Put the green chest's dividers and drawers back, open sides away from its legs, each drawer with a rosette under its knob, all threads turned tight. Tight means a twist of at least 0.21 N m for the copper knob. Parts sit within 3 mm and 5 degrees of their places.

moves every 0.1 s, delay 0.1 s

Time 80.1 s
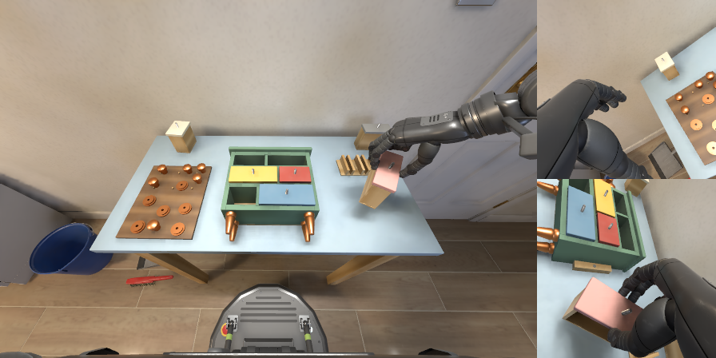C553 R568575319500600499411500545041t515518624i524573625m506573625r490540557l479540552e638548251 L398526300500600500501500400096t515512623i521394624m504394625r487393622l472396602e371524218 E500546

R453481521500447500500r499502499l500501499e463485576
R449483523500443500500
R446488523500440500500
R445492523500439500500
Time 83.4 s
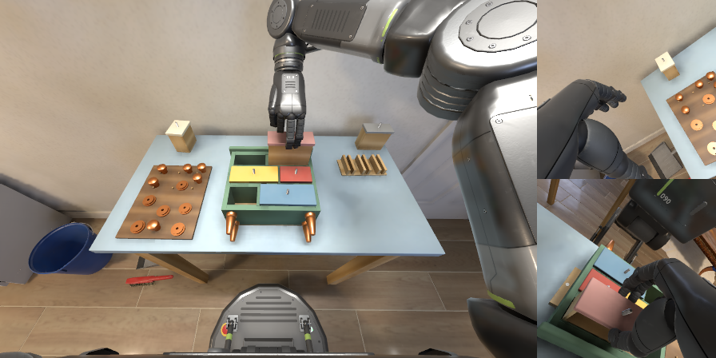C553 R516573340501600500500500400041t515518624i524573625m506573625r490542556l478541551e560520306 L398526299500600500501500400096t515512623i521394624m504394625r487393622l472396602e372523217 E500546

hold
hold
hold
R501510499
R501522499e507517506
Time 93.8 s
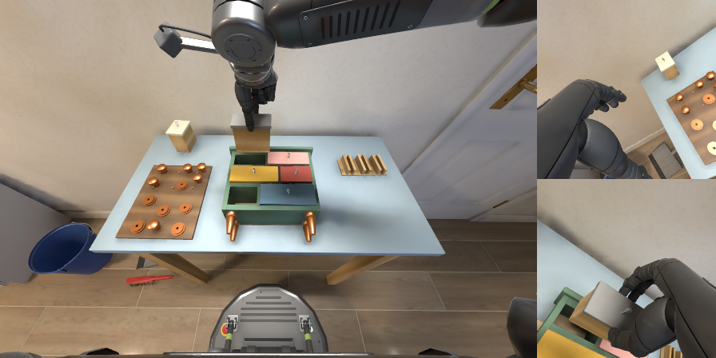C553 R491562341500600500500500600041t515518624i524574625m507574625r490542556l478542551e567499294 L398526299500600500501500400096t515512623i521394624m504394625r487393622l472396602e372523218 E500546

R499516499
R501508499
R501501499500499500500
hold
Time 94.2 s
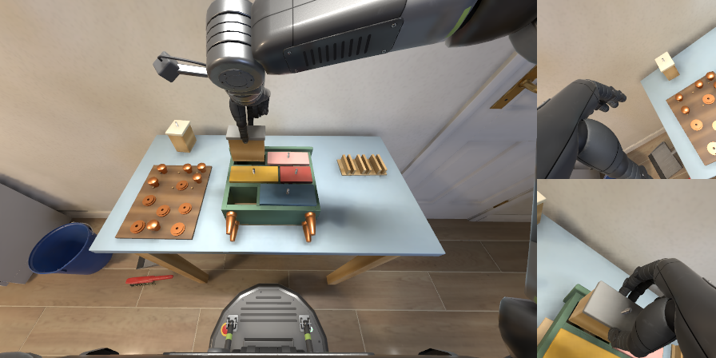C553 R488569340499600500500500600041t515518624i524574625m507574625r490542556l478542551e564501295 L398526299500600500501500400096t515512623i521394624m504394625r487393622l472396602e372523217 E500546

R501498499500500500500
R501499500
R502503501
R502509502499500499500
R502511501
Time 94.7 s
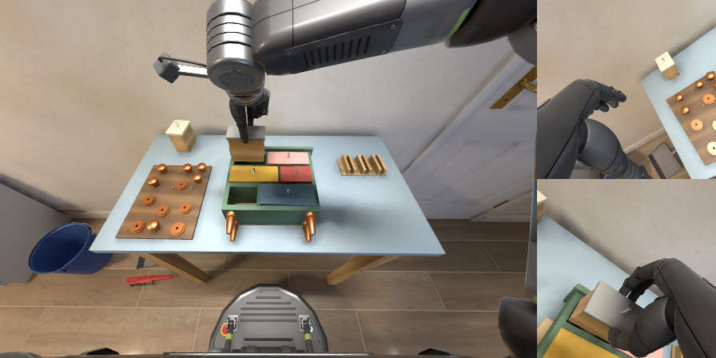C553 R488569340500600500499500600041t515518624i524574625m507574625r490542556l478542551e564502296 L398526299500600500501500400096t515512623i521394624m504394625r487393622l472396602e372523217 E500546

R501510500e495501501
R501506499e497500500
Re498500500
hold
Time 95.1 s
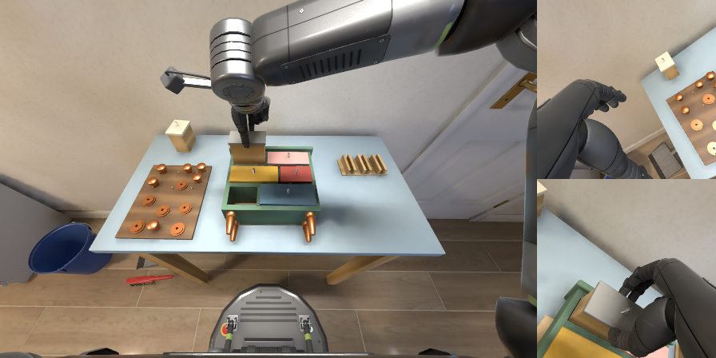C553 R489573340501600499499501600041t515518624i524574625m507574625r490542556l478542551e563502296 L398526299500600500501500400096t515512623i521394624m504394625r487393622l472396602e372523217 E500546

hold
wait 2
R502498500
hold
hold
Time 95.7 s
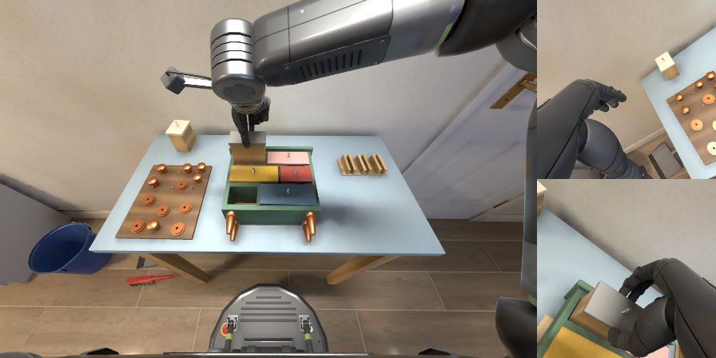C553 R489573340501600499499501600041t515518624i524574625m507574625r490542556l478542551e563503297 L398526299500600500501500400096t515512623i521394624m504394625r487393622l472396602e372523217 E500546

hold
R501510499
R501521499
R501529500
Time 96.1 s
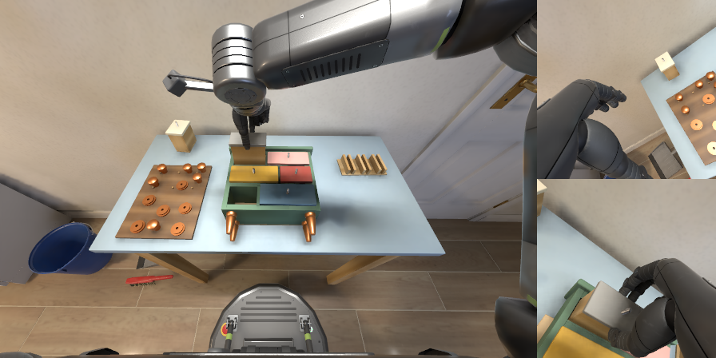C553 R489576340501600499499501600041t515518624i524574625m507574625r490542556l478542551e563503297 L398526299500600500501500400096t515512623i521394624m504394625r487393622l472396602e372523218 E500546

R501529500e493510507
R501523499
R501515499
hold
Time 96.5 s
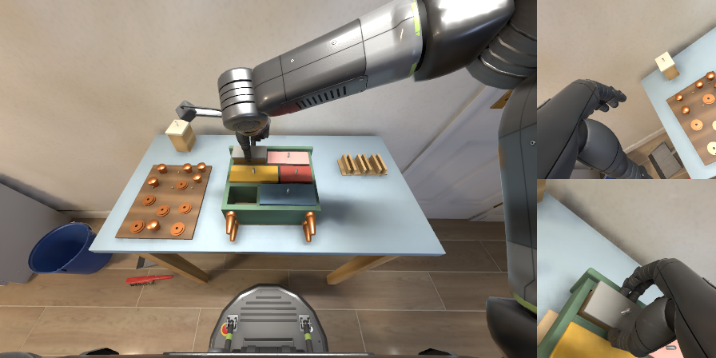C553 R489587340501600499499501600041t515518624i524574625m507574625r490542556l478542551e561507300 L398526299500600500501500400096t515512623i521394624m504394625r487393622l472396602e372523217 E500546

R501501499
hold
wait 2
L499502500500501500500
R501499500 L497506501499503499500e496509501
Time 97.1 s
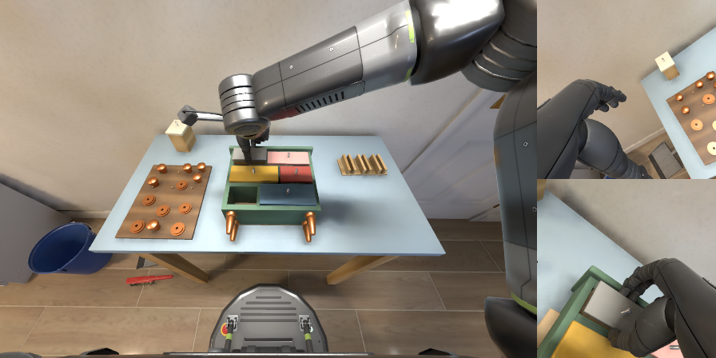C553 R489588340501600499499501600041t515518624i524574625m507574625r490542556l478542551e561508300 L398526299500600500501500400096t515512623i521394624m504394625r487393622l472396602e372523217 E500546

L494512502499506498500e495514502
L493518504499508497500e494518503
L493524506498511496500e492525507
L495528509498514496500e492528511
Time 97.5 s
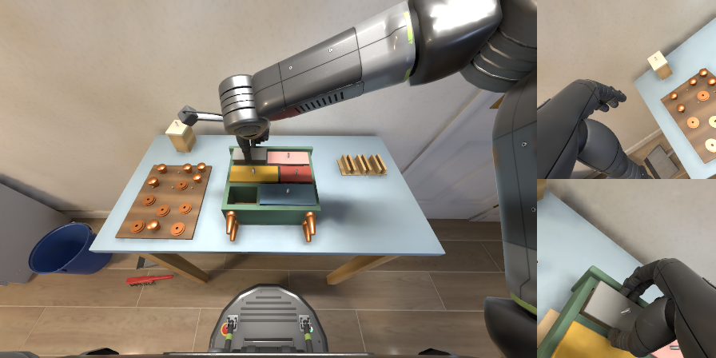C553 R489588340501600499499501600041t515518624i524574625m507574625r490542556l478542551e561508300 L395532301504600498492498400096t515512623i521394624m504394625r487393622l472396602e370528218 E500546

L499533513498518497500e492531516
L504535516499520497500
L510536519500523497500e494533524
L517536522501525497500e497531528
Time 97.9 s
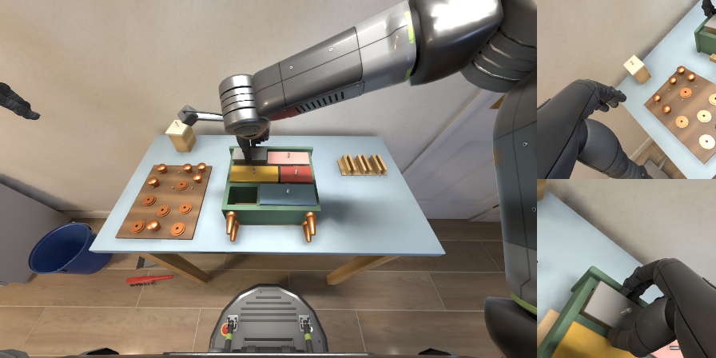C553 R489588340501600499499501600041t515518624i524574625m507574625r490542556l478542551e561508300 L395546306508600494467497406096t515512623i521394624m504394625r487393622l472396602e367540224 E500546

L523535524502526499500e499527532
Re498499499 L528533524502527500500e502522533
L532528523503527501500e504516534
L536524521504527501500e506512535
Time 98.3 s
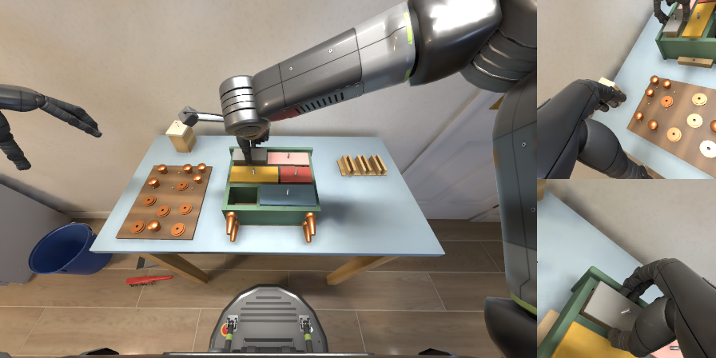C553 R489588340500600499499501600041t515518624i524574625m507574625r490542556l478542551e561508300 L404561316508600494435500424096t515512623i521394624m504394625r487393622l472396602e366551237 E500546

L536521519504526502500e507508533
L532517515504522502500e508504530
L528512512504519502500e507502524
L524509509503516502500e507500521
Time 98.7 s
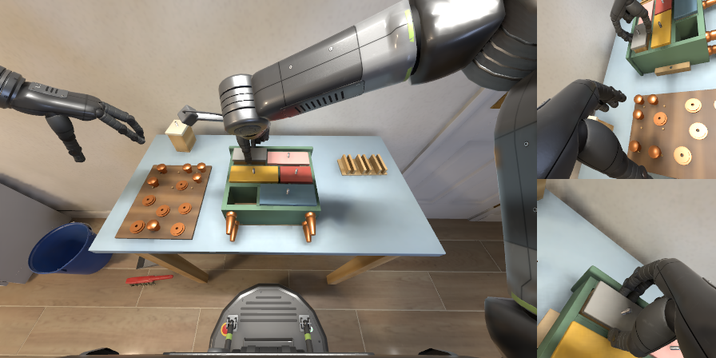C553 R489588340501600499499501600041t515518624i524574625m507574625r490542556l478542551e561508300 L417569324503600497413501451096t515512623i521394624m504394625r487393622l472396602e369555251 E500546

L518506506503512502500e505499514
L512503503502507502500e503499508
L506501501501503501500e501499503
hold
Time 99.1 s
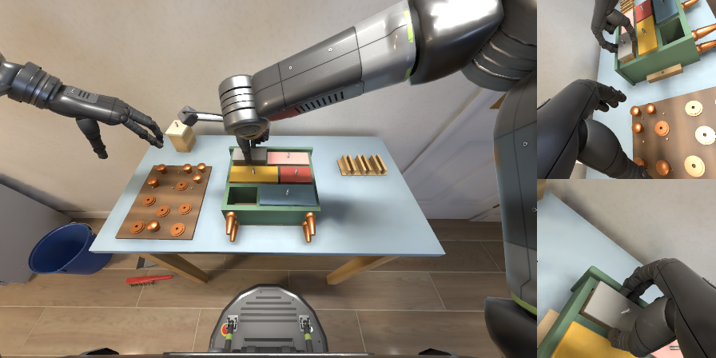C553 R489588340501600499499501600041t515518624i524574625m507574625r490542556l478542551e561508300 L423572326500600500406500465096t515512623i521394624m504394625r487393622l472396602e371555257 E500546

hold
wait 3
L502498498
L502497498
Rt501522495m499491498r500501500
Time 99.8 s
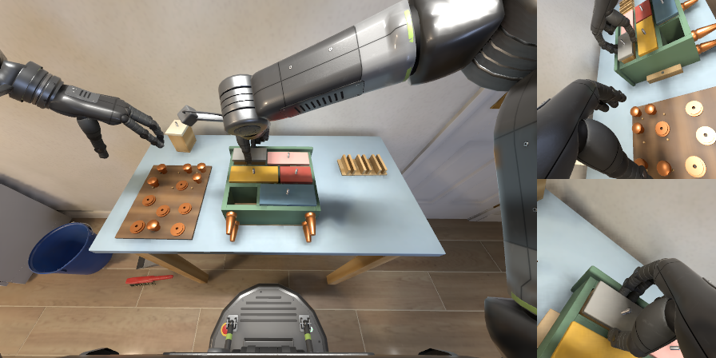C553 R489588340501600499499501600041t515518624i524574625m507574625r490542556l478542551e561508300 L424572327500600500406500465096t515512623i521394624m504394625r487393622l472396602e371555258 E500546

hold
hold
hold
Lr500503501
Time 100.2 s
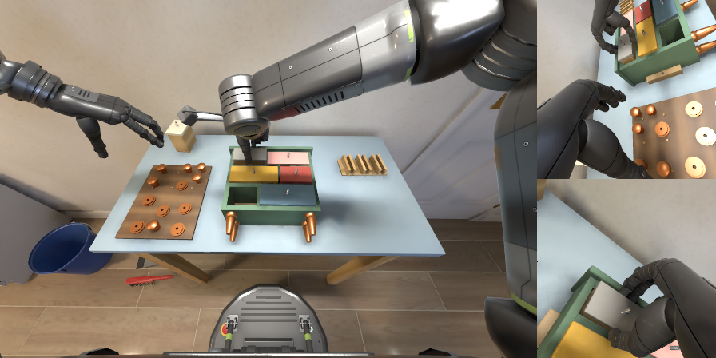C553 R489588340501600499499501600041t515518624i523574625m506574625r490543556l478542551e561508300 L424571326500600500406500465096t515512623i521394624m504394625r487393622l472396602e371555258 E500546

Li501500500m501500500r500525500l501510505
Li502500500m502500500r501555484l504540505
Li502500500r502558458l507562483
Lr502537446l506551456
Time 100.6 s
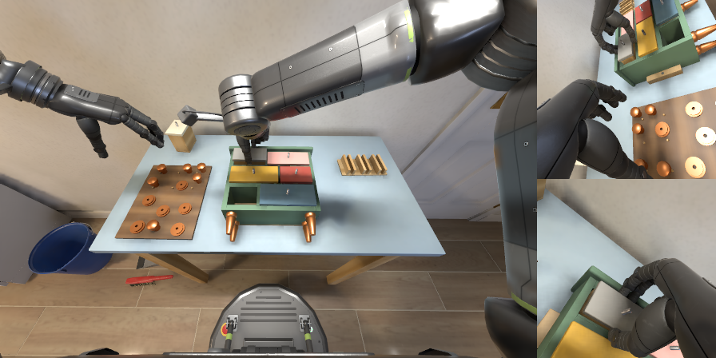C553 R489588340501600499499501600041t515518624i523574625m506574625r490543556l478542551e561508300 L424571326500600500406500465096t515512623i522395624m505394625r488423620l473411609e371555258 E500546

Lr501512463l503523457
Lr501501485l500502474
Ll500500494
Rt501516497i500493499m500493498 L501497500t500497501i500506501m500503500r500500499l500499496
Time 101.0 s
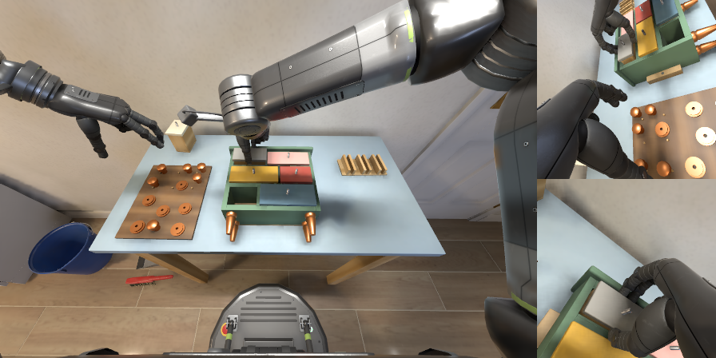C553 R489588340501600499499501600041t515518624i523574625m506574625r490543556l478542551e561508300 L424571326500600500406500465096t515512623i523394624m506394625r490460568l479462563e371555258 E500546

Rt500505500i500498500m500498500 L501491504500497500500t500495501i500507501m500505500r500500499
Rt500499500i500501500m500501500 L501485511500492500500m500505500
Rt500499500i500501500m500501500 L502486524500484500500t500495501m500505500
Rt500499500i500502500m500502500 L503491536500477500500t500494501i500503500m500502500r500500499
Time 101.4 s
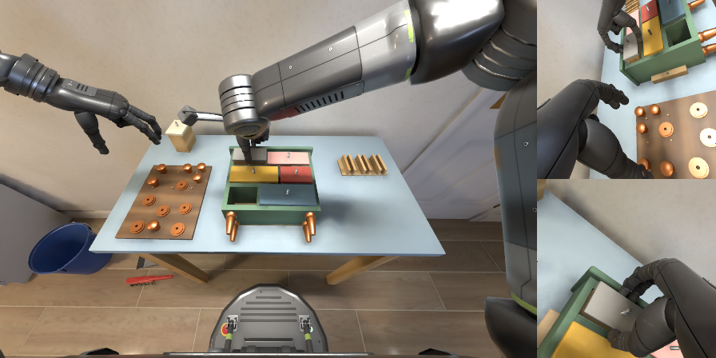C553 R489588340501600499499501600043t515516625i524574625m506575625r490543556l478542551e561508300 L424569329500600500408500461093t515508624i523401625m506398625r490460566l478461560e372554260 E500546

Rt500498500i500502500m500502500 L502497548500470500500t500488502i500506501m500505500r500500497l501500498
R501497499t500495500i500505500m500506500r500499502l500499501 L502500555501466500500t500497500i500501500m500502500r500500499l501500500
R501490499t500496500i500505500r500497503l501498503 L502505557501464501500t500503499i501497500m501500500r500500501
R503481498t500498500r500498506l501498506 L502509557501464501500
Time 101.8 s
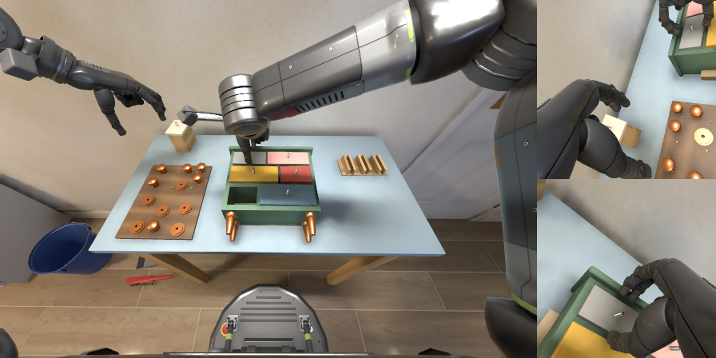C553 R489588340501600499499501600049t515514625i524578625m506578625r490543556l478542551e561508300 L424567347501600499430500429079t515499626i523406626m506403625r490460564l479461558e377554269 E500546

R507470497501499500500r500500505l500499504 L502515554501465501500m500499500e521498529
R514464495500498500500r500500503 L502520550501468500500e521500526
R524463492500498500500r500500502l500500502 L502527540501475500500
R534467490500497500500r500500502 L502532528501482501500
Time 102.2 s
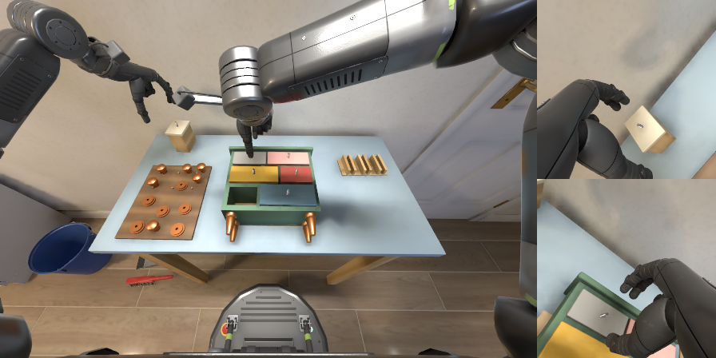C553 R491577339501600499498501600054t515512625i524581625m506581625r490541562l478540556e565503296 L424573369500600499471499404088t515504624i524401626m506402625r490460566l479461559e385553281 E500546

R544471487500496500500r500500502 L501531516501489501500
R550475486500495500500r500500502l501500501e554495476 L501523507501494501500
R553479484500495500500l501500501e556500473 L501513501
R556483484500494500500e558506471
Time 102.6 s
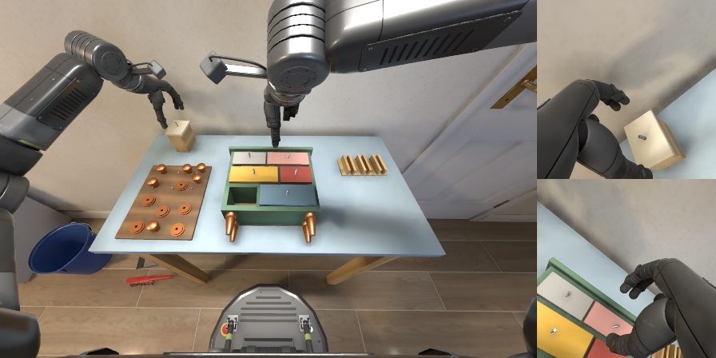C553 R508565335500600500493500600054t515512625i524581625m506582625r490541565l478540558e584499288 L424585378500600500489500401088t515504624i524401626m506402625r490460566l479461559e389557285 E500546

R556486484500494500500r500499501l500499501e557512469 L500499499
R557489484500495500500e555517466
R557492484499495500500e552523464
R558492484499494500500
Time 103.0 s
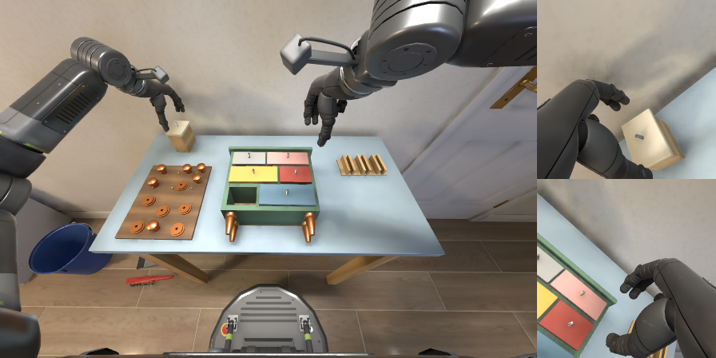C553 R530560329500600500485500599054t515512625i524581625m506582625r490540566l478539559e608504276 L423587378500600500490500401088t515504624i524401626m506402625r490460566l479461559e388558285 E500546

R558494484500494500500
R557495484500495500500
R557496483500495499500
R557496483500494499500
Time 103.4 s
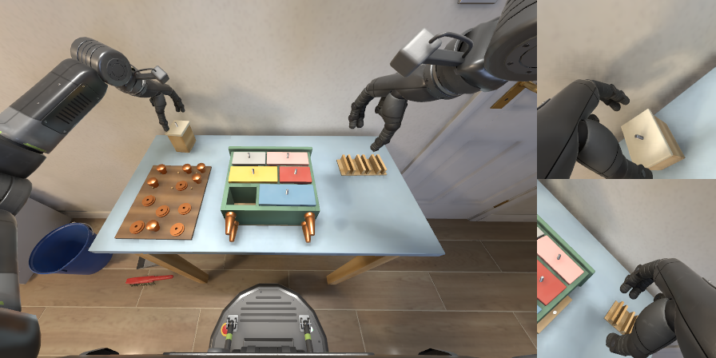C553 R553558324499600500477500597054t515512625i524581625m506582625r490540566l478539559e628518260 L423586378500600500490500401088t515504624i524401626m506402625r490460566l479461559e388558285 E500546

R558497484500494499500
R556498485500495500500
R548499486500495500500
R539501489500496499500
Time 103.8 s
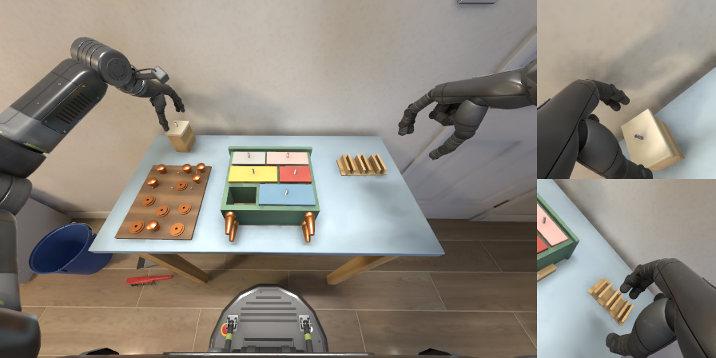C553 R577557318499600500470499595054t515512625i524581625m506582625r490540566l478539559e638537244 L423586378500600500490500401088t515504624i524401626m506402625r490460566l479461559e388558285 E500546

R524506493
R510510496499499499500
R502507498
hold
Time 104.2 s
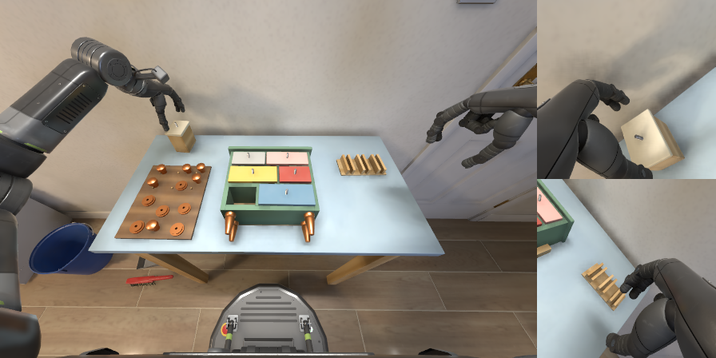C553 R588559315500600500466500594054t515512625i524581625m506582625r490540566l478539559e640546237 L423586378500600500490500401088t515504624i524401626m506402625r490460566l479461559e388558286 E500546

hold
R499499499
hold
R498499498 L499499499
R497499498
hold
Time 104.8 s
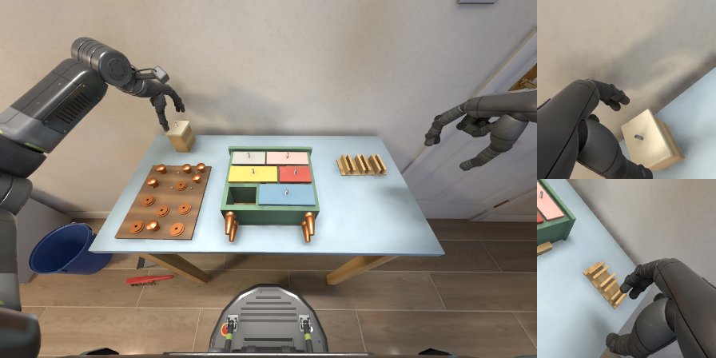C553 R588560315500600500466500594054t515512625i524581625m506582625r490540566l478539559e640546237 L423586378500600500490500401088t515504624i524401626m506402625r490460566l479461559e388558285 E500546

hold
hold
L499507499
L499514499500500499500
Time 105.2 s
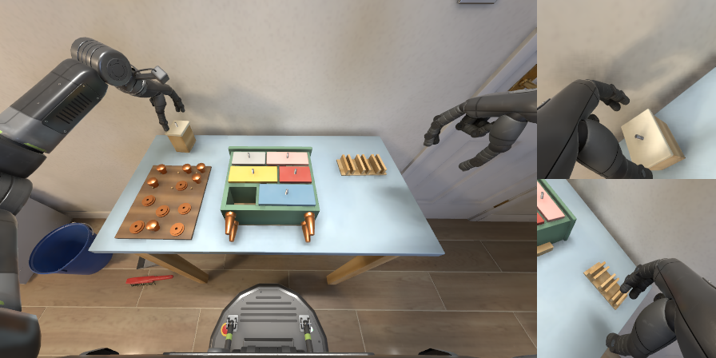C553 R588560315500600500466500594054t515512625i524581625m506582625r490540566l478539559e640546237 L423587378500600500490500401088t515504624i524401626m506402625r490460566l479461559e388558285 E500546

L499519499
L500518499
L500512498
hold
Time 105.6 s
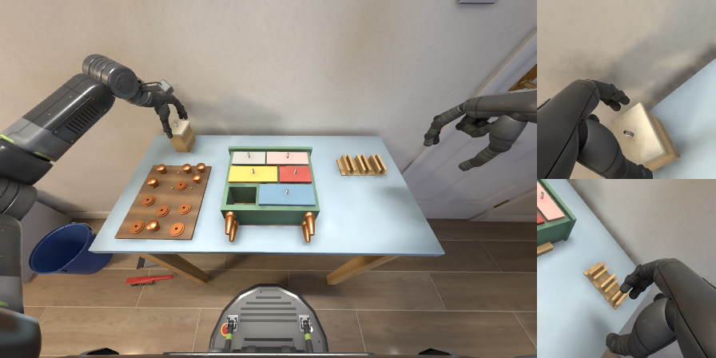C553 R588560315500600500466500594054t515512625i524581625m506582625r490540566l478539559e640546237 L423594378501600500490500401088t515504624i524401626m506402625r490460566l479461559e388561284 E500546

hold
hold
Lt500495500i500504500m500505500
hold
Lt500495500i500504500m500505500
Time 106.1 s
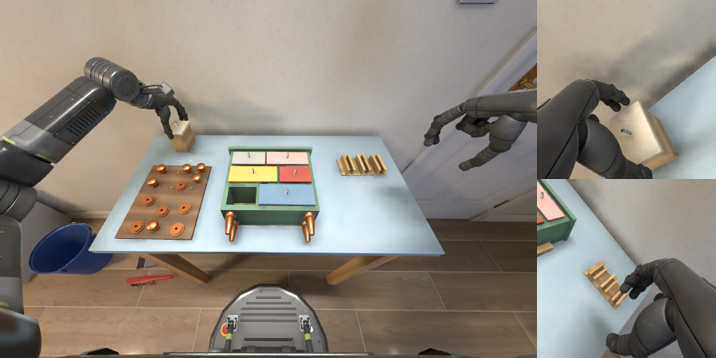C553 R588560315500600500466500594054t515512625i524581625m506582625r490540566l478539559e640546237 L423595378500600500490500401082t515502624i524404626m506404625r490460566l479461559e387562284 E500546

Lt500495500i500504500m500505500
Lt500495500i500504500m500505500
Lt500495500i500504500m500505500
Lt499500500i500504500m501500500
Lt500498500i499500500m500501500
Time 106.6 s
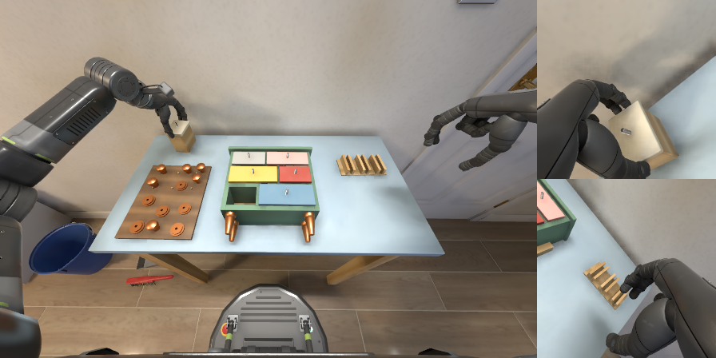C553 R588560315500600500466500594054t515512625i524581625m506582625r490540566l478539559e640546237 L423595378500600500490500401072t515497624i524409626m506410625r490460566l479461559e387562284 E500546

Lt500489500i499503500m500504499r500500499l500500499
Lt501480499i499507500m500509499r500500497l500500497
Lt501476499i500510500m500511499
Li500510500m500512499r500500497l501500497
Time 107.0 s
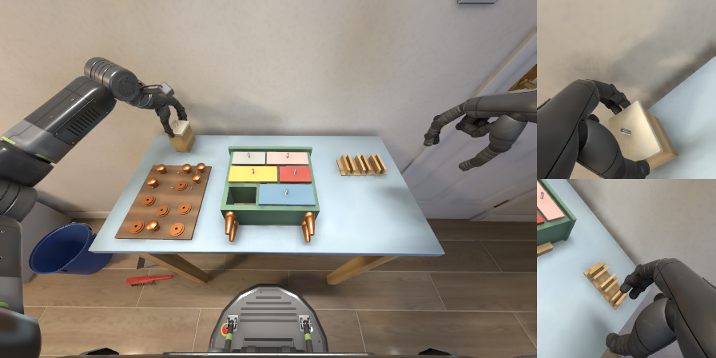C553 R588560315500600500466500594054t515512625i524581625m506582625r490540566l478539559e640546237 L423595378500600500490500401070t515495624i523410625m506410625r490460565l479461558e387562284 E500546

L500494499t501476498i500512500m500513499r500500497l501499498
L500486499i499512500r500500497l501499498
L502476497501502500500r500500497l500500498
L505468493500504500500
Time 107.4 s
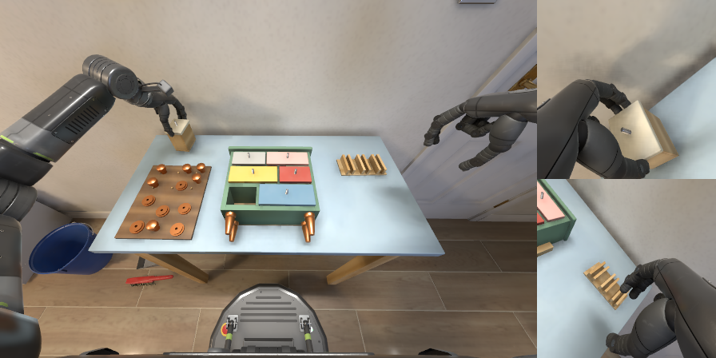C553 R588560315500600500466500594054t515512625i524581625m506582625r490540566l478539559e640546237 L423593378500600500490500401069t515494624i524410625m507410625r490460561l479460555e388561284 E500546

L510465487500507500500r500499497l500500498e498485500
L516465481500511500500e496485497
L522470473500515500500
L528473467500519500500r499499499l500499499
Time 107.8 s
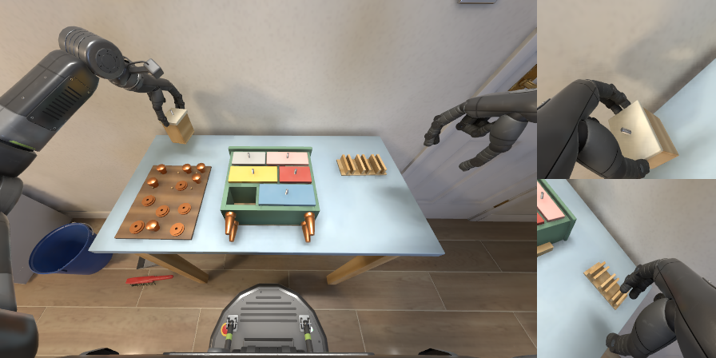C553 R588560314500600500466500594054t515512625i524581625m506582625r490540566l478539559e640546237 L427580374500600500480500402069t515494624i524410625m507410625r490459558l479460553e387556284 E500546

L531478463500522500500
L534480460500524500500
L536484458500525500500r500499499l500499499
L536487458499525500500
